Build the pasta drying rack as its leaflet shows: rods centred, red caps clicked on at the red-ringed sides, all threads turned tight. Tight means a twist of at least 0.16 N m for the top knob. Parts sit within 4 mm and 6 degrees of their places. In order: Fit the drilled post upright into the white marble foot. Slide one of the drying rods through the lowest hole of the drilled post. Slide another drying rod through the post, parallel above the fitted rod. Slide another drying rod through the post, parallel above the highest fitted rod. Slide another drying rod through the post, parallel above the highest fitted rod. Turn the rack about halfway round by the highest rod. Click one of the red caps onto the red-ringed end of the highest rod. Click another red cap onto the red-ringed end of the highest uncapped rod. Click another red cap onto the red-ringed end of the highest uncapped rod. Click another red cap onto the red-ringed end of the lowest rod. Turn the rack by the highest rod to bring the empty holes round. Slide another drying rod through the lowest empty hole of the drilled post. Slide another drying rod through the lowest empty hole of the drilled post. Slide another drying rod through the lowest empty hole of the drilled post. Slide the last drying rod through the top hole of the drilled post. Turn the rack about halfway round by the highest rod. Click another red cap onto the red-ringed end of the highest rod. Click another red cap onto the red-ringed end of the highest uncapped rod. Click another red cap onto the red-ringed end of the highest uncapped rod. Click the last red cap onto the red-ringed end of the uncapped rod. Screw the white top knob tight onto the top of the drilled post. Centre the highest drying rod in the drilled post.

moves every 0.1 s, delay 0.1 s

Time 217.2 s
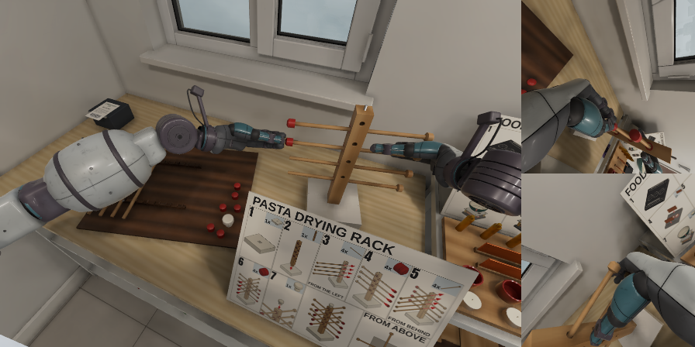C548 R583606368434538564574546549119t521486652i530630653m506622657e662561227 L511608378598501482488429431000t522446653i534436655m508436653e366601296 E517548

R500500500 Lt500494498i499504498m500501500
L500500500
hold
Rm500501500 Lt501493497i499505498m500502499
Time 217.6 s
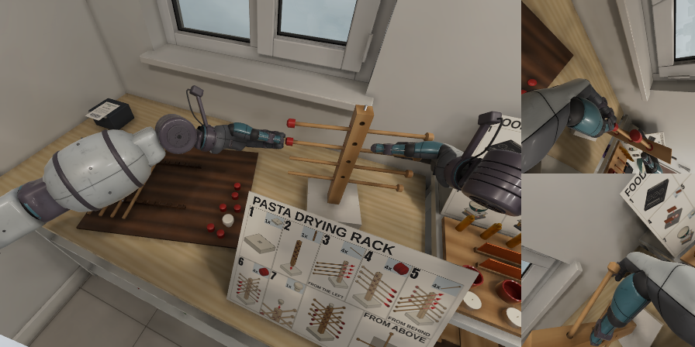C548 R583606368434538565574546549119t521486652i530630653m506629655e662561227 L511608378598501482488429431000t522446653i534436655m508436654e366601296 E517548

Lt500494498i499504499
Lt500499499i499502499m500499500
Lt499500500i499501500m500498501
hold
Lt500498499
Lt500499499
hold
Lt500498499i500502499
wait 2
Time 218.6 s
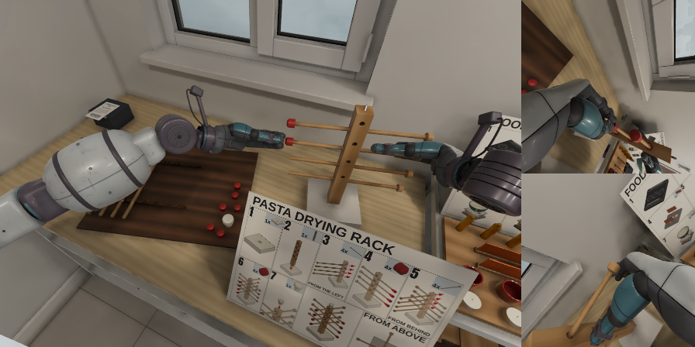C548 R583606368434538565574546549119t521486652i530630653m506630655e662561227 L511608378598501482488429431000t522448652i534436655m508435654e366601296 E517548

hold
hold
Lm501500500
Lm501500500
Lm500501500
Lm499500500
hold
hold
hold
hold
Lm501500500
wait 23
Lt500498499
hold
hold
hold
hold
hold
hold
hold
hold
hold
hold
hold
hold
hold
hold
R508501499 L488500502501501501500
R514503498 L477500505503502502500t500502500i500498500m500497500
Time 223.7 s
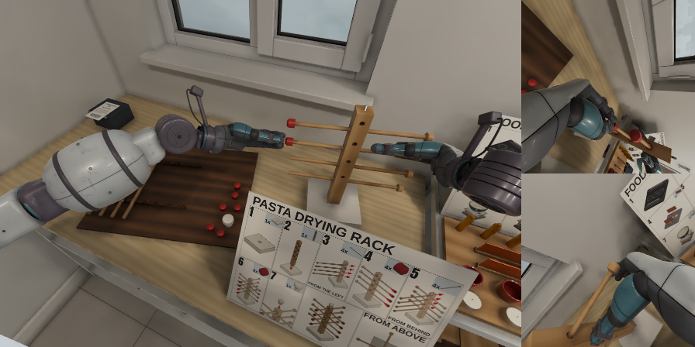C548 R583606368434538565574546549119t521486652i530630653m506630655e662561227 L511608378598501482488429431000t522448652i534436655m509435654e366601296 E517548

R513511497 L474500507509507507500t500510501i501490501m500490501
R505520498 L482501507515512512500t500516501i500486500m500486501
R501526500e498509501 L487500509519516515500i500487500m500488501
R500526501e497510503 L490503508519517515500
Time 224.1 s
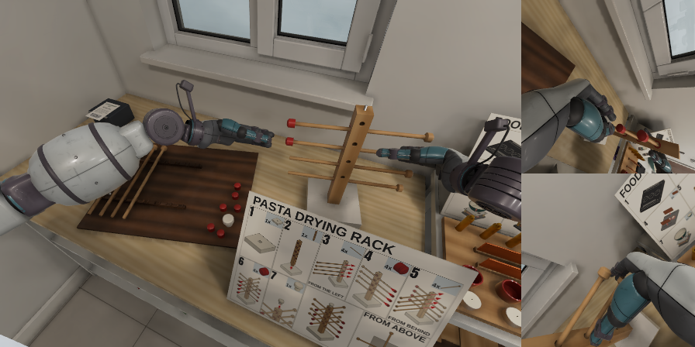C548 R587610367434538564574546549119t521486652i530630653m506630655e663562225 L503609380596512475488436424007t522455653i535428655m509427654e362597296 E517548

R499524501e497510503 L490505507519517515500
R498522500e496515501 L490507506519516516500i499500500
R495513500e496515501 L490507506520516516500
R491505501e496514502 L491510505520516516500
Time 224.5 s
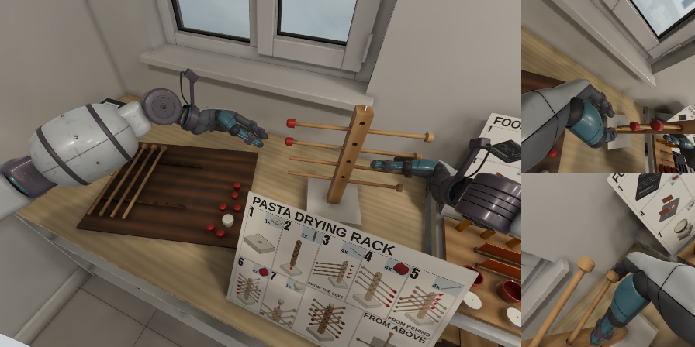C548 R587620367434538564574546549119t521486652i530630653m506630655e662567225 L498612382583540460480454413022t522463653i534420655m509420655e364593301 E517548

R489500502 L491514504520516516500
R489499502 L491515504520516515500
R490500502 L491518504519517515500
R491501502e497509504 L492521503519517516500
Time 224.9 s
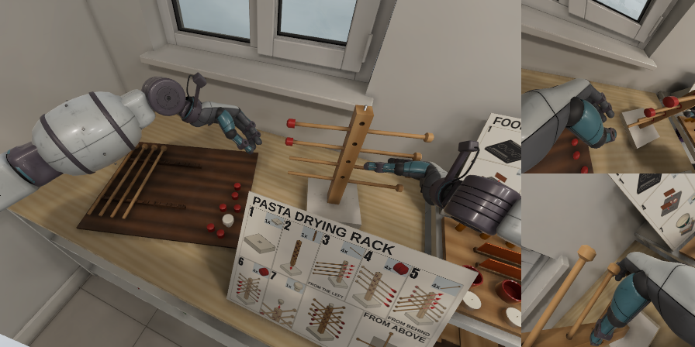C548 R583621368434538565574546549119t521486652i530630653m506630655e660571227 L493618384562567459468474409022t522464653i533421655m509420655e366590306 E517548

R494500501 L492523503520516516500
L492526502520516516500
L491527502520516515500
L492530501519516515500
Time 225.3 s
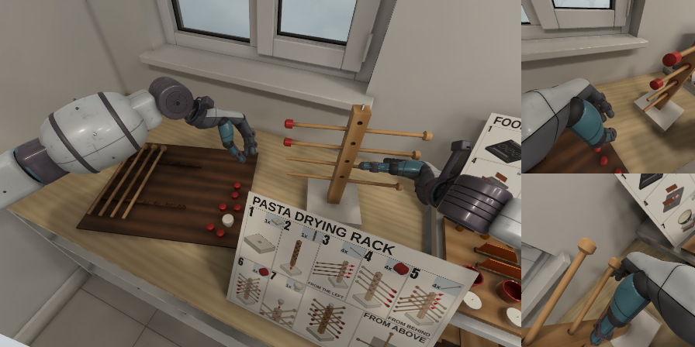C548 R580621368434538565574546549119t521486652i530630653m506630655e659573228 L488628385536588469451489413022t522464653i533421655m509420655e367589308 E517548

L491534501519516516500
L492536501519516516500
L493537501517514513500
L494536500514511510500e500505496
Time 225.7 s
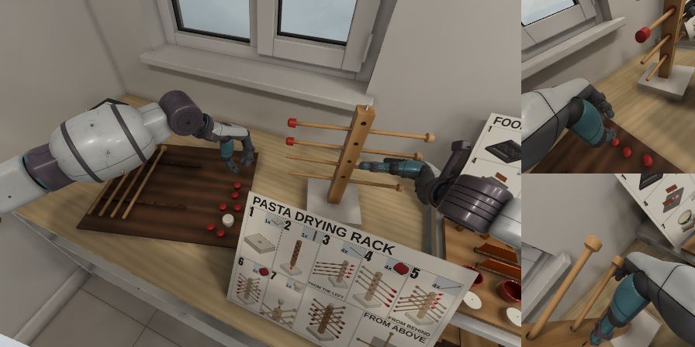C548 R580621368434538565574546549119t521486652i530630653m506630655e659573228 L484642387511599489434498425022t522464653i533421655m509420655e368590308 E517548

L496530500508506506500
L498522500
L500513500
L500504500500500500500
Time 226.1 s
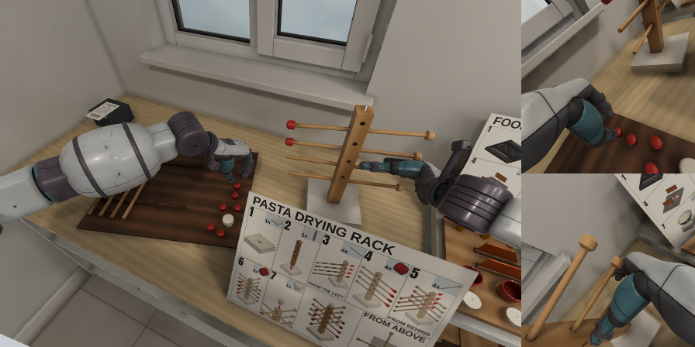C548 R581621368434538565574546549119t521486652i530630653m506630655e659573228 L481654388500600501426501433022t522464653i533421655m509420655e368593306 E517548

hold
hold
hold
hold
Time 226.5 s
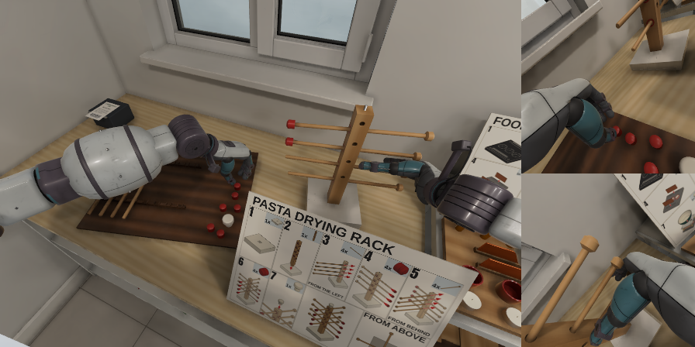C548 R580621368434538565574546549119t521486652i530630653m506630655e659573228 L481655388500600501426501433022t522464653i533421655m509420655e368593306 E517548

hold
hold
hold
hold
